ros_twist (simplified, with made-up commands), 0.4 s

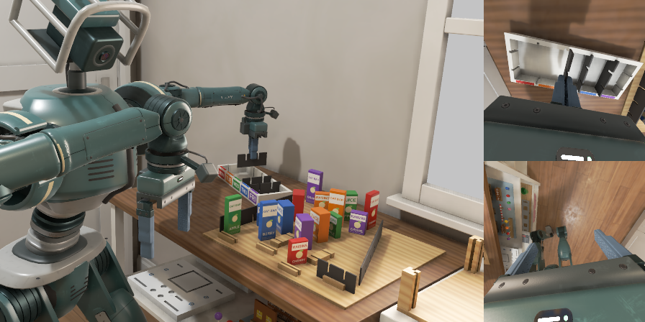R 366 -203 243, 0 0 -100, 0 -100 0, 110. L 147 748 112, 0 1 -100, 73 -69 0, 3. Base. Camera 807 -967 647, -36 89 -29, 92 39 4

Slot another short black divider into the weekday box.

right_twist: {linear: {x: 0.000, y: 0.000, z: 0.000}, angular: {x: 0.00, y: 0.00, z: 0.00}}
right_gripper: {position: 0.110}
left_twist: {linear: {x: 0.000, y: 0.000, z: 0.000}, angular: {x: 0.00, y: 0.00, z: 0.00}}
left_gripper: {position: 0.000}
cmd_vel: {linear: {x: 0.033, y: -0.015}, angular: {z: -0.008}}
